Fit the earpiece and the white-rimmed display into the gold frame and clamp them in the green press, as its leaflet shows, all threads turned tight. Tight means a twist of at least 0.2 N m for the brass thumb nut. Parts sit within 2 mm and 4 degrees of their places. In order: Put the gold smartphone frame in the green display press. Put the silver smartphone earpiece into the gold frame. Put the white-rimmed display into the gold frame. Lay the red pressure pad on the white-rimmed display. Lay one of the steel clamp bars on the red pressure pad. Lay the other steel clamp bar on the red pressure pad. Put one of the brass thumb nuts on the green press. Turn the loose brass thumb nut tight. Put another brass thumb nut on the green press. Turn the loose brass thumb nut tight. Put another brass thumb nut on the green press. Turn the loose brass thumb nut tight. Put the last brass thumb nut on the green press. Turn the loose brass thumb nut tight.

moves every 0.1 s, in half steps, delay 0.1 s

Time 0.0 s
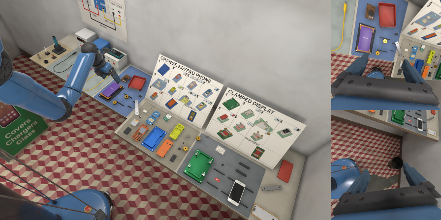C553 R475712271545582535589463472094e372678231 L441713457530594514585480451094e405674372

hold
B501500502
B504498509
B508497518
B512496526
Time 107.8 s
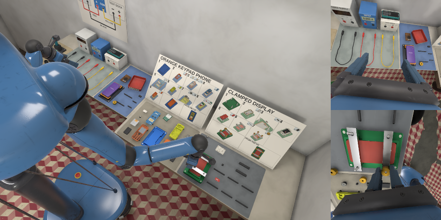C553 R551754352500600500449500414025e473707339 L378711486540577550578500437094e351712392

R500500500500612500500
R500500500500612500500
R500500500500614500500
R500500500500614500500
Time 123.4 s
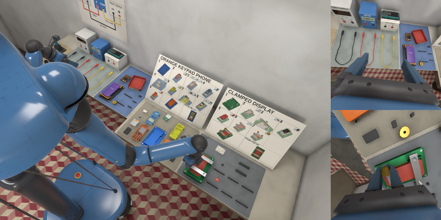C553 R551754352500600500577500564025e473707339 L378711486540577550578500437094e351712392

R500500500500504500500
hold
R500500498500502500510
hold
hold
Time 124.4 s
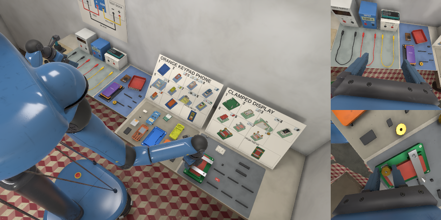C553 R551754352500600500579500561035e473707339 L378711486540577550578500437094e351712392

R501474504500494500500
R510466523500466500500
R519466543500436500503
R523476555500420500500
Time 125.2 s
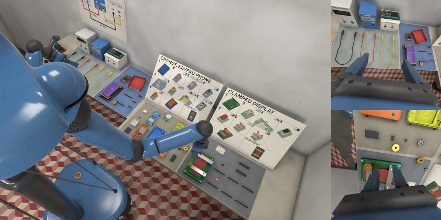C553 R558746369500600500505500600038e483701347 L378711487540577550578500437094e351712392

R524498559500410500500
R524500561500412500500
R524504561500412500500
R524508561500410500500
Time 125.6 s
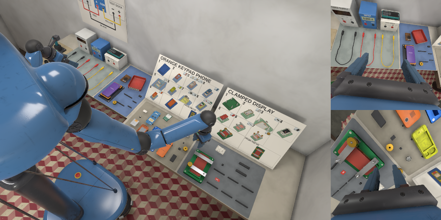C553 R563746383500600500440500580038e491695354 L378711486540577550578500437094e351712392

R522512557502414500500
R518520548502430500500
R514530534500448500500
R507530517500472500500
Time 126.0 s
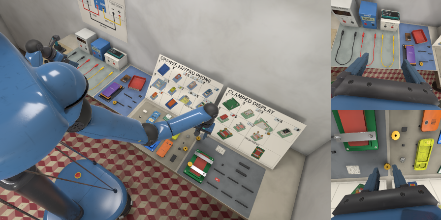C553 R568750395500600500406500533038e497689360 L378711487540577550578500437094e351712392

R503522504
R500512500502500498500
R500504500
R500500500500500500500
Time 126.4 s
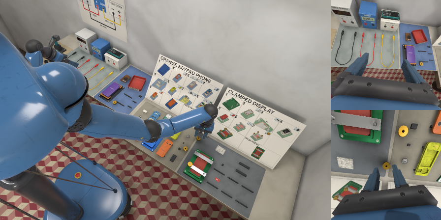C553 R568755396500600500403500525038e497689361 L378711486540577550578500437094e351712392

hold
hold
R498510500
R498522500
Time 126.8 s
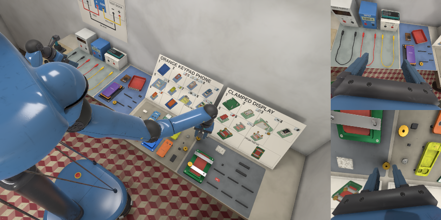C553 R568755396500600500403500525038e497688361 L378711487540577550578500437094e351712392

R498532500
R498534500500500500474
R498526500
R500514502
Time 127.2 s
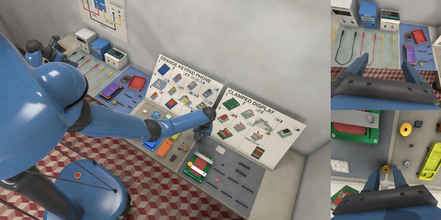C553 R568762396500600500403500525038e498687361 L378711486540577550578500437094e351712392

hold
R500500500
hold
hold
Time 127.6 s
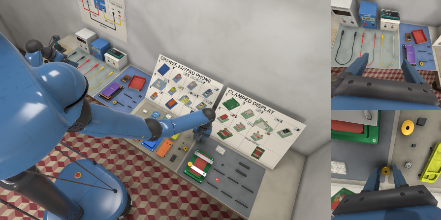C553 R568763396500600500403500525038e498687362 L378711486540577550578500437094e351712392

hold
hold
hold
R500488498
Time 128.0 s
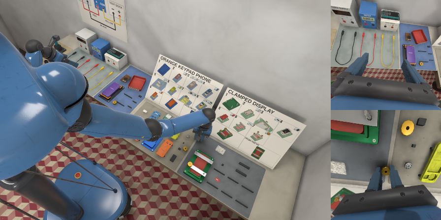C553 R568763396500600500403500525025e498687362 L378711486540577550578500437094e351712392

R500472498
R500448500
R500430498500496500500
R504430485500478500500
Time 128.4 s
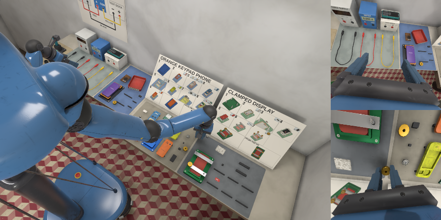C553 R568752396500600500403500524025e496689361 L378711486540577550578500437094e351712392

R509442468500458500500
R514464451500438500500
R519482442500422500500
R520490438500416500500
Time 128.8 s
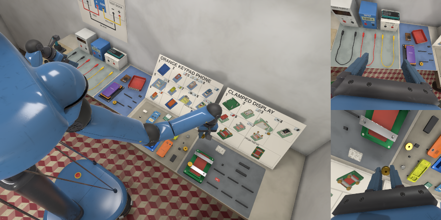C553 R571744386500600501402500479025e497690356 L378711487541577550578500437094e351712392

R518494438498416500500
R518498438498416500500
R518500438500416500500
R518502438500416500500
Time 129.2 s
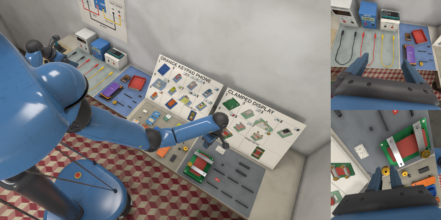C553 R575743372500600500435500424025e499690350 L378711487540577550578500437094e351712392

R518506438500418498500
R517512443500426498500
R514518451500436500500
R509518470500458500500
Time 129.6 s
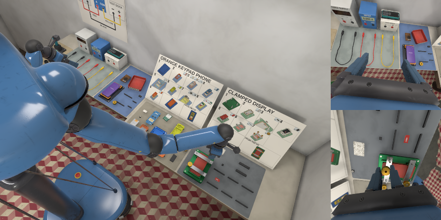C553 R579746360500600500487500401025e500690345 L378711486540577550578500437094e351712392

R504516487500480500500
R499510496498492500500
R500502500
hold
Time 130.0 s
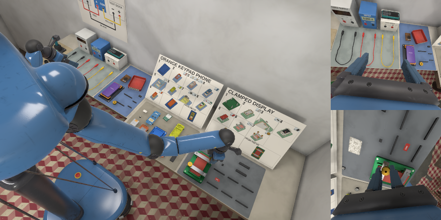C553 R579748358500600500496500400025e501690344 L378711487540577550578500437094e351712392

R500500500
hold
hold
R500500500
R500502500502498500500
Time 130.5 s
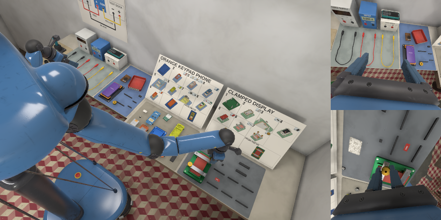C553 R580749358500600500496500400025e501690344 L378711486540577550578500437094e351712392

R500506500
R500510500500500500500
R500508500
R500506500
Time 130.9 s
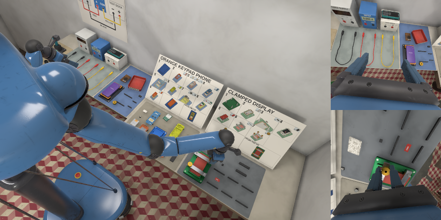C553 R580750358500600500497500400025e501690344 L378711486540577550578500437094e351712392

hold
hold
hold
R500504500
R500508500
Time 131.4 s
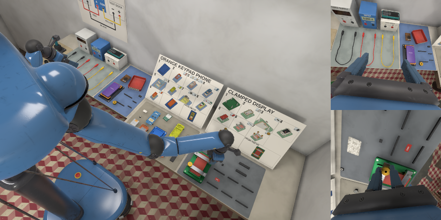C553 R580751358500600500497500400025e501690344 L378711486540577550578500437094e351712392

R500510500
R500510500500508500500
R500506500500550500500
R500504500500592500500
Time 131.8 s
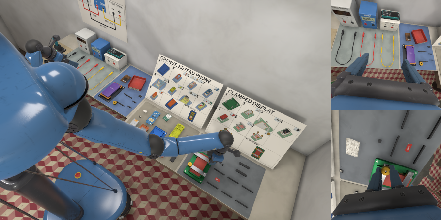C553 R580753358500600500480500402025e501689344 L378711486541576550578500437094e351712392

R500504500500610500500
R498504500500614500500
R498504500500614500500
R500504500500614500500
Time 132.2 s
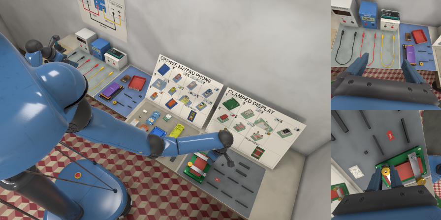C553 R580753358500600500413500451025e501690344 L378711486540577550578500437094e351712392

R500504500500614500500
R500504500500616500500
R500504500500616500500
R500504500500614500500
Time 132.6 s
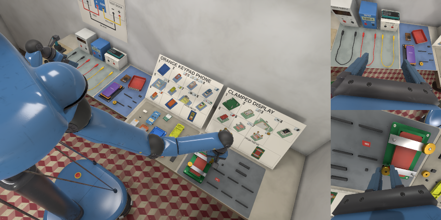C553 R580753358500600500407500536025e501690344 L378711486541577550578500437094e351712392

R500504500500614500500
R500504500500616500500
R500504500500616500500
R500504500500614500500
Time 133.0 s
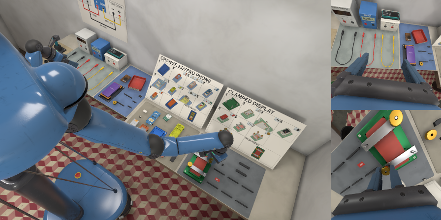C553 R580753358500600500468500595025e501689344 L378711486541577550578500437094e351712392

R500504500500614500500
R500504500500616500500
R500504500500614500500
R500504500500614500500
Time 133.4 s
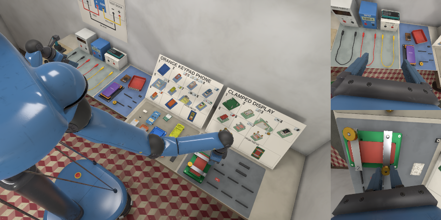C553 R580753358500600500552500585025e501689344 L378711486541577550578500437094e351712392

R500504500500616500500
R500504500500616500500
R500504500500614500500
R500504500500614500500
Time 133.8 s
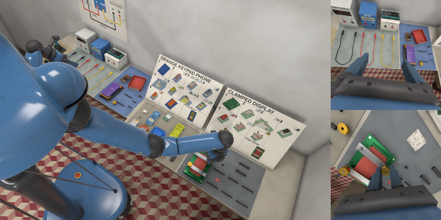C553 R580753358500600500599500514025e501689344 L378711486541577550578500437094e351712392

R500504500500614500500
R500504500500616500500
R500502500500616500500
R500504500500610500510
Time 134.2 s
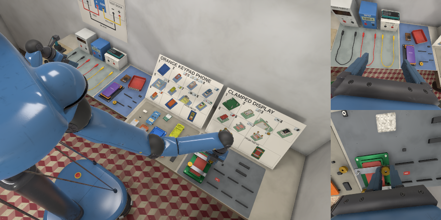C553 R580753358500600500574500432025e501689344 L378711486541577550578500437094e351712392

R500504500500580500507
R500504500500546500500
R500502500500522500500
hold
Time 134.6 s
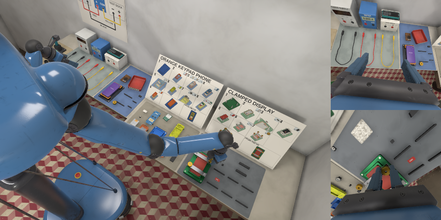C553 R580753358500600500539500408025e501689344 L378711486541577550578500437094e351712392

hold
hold
hold
hold
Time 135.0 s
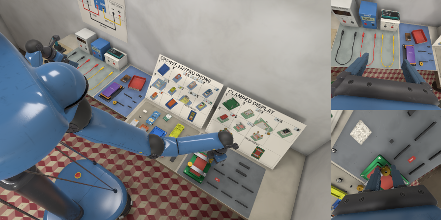C553 R580753358500600500539500408032e501690344 L378711486540577550578500437094e351712392

R498500500500450500500
R498500500500402500500
R500500500500388500500
R500500500500388500500
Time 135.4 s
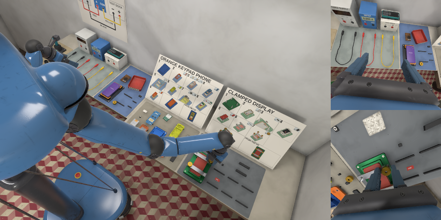C553 R580753358500600500584500445032e501690344 L378711486540577550578500437094e351712392

R500500500500388500500
R500500498500386500500
R500498498500386500500
R500498500500388500500
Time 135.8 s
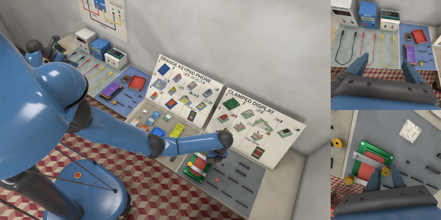C553 R580753358500600500596500529032e501690344 L378711486540577550578500437094e351712392

R500500500500388500500
R500500500500386500500
R500500500500386500500
R500500500500388500500
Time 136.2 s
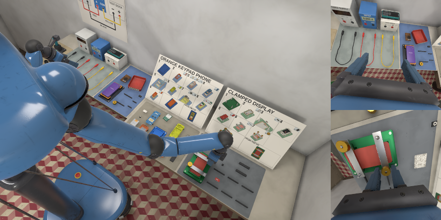C553 R580753358500600500539500592032e501690344 L378711486540577550578500437094e351712392

R500500500498386500500
R500500500498386500500
R500498500500388500500
R500498500500388500500
